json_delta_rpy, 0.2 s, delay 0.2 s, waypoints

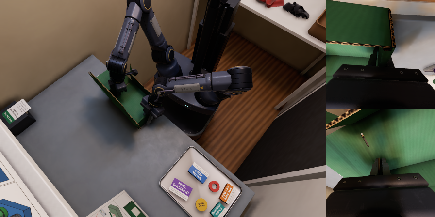R 417 -251 17, 16 -10 -98, 47 88 -2, 8. L 459 -31 21, 47 -9 -88, 20 98 1, 20. Base. Camera 710 237 947, -34 -23 -91, -56 83 0

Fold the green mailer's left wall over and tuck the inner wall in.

{"right": {"position": {"x": 0.5, "y": -0.5, "z": 0.1}, "rotation": {"roll": 0.1, "pitch": -0.3, "yaw": 0.2}}, "left": {"position": {"x": 1.5, "y": 1.2, "z": -8.6}, "rotation": {"roll": 2.1, "pitch": -2.1, "yaw": 0.5}, "grip": 0.13}, "base": {"forward": 0.4, "left": 0.3, "turn_left": 0.0}}
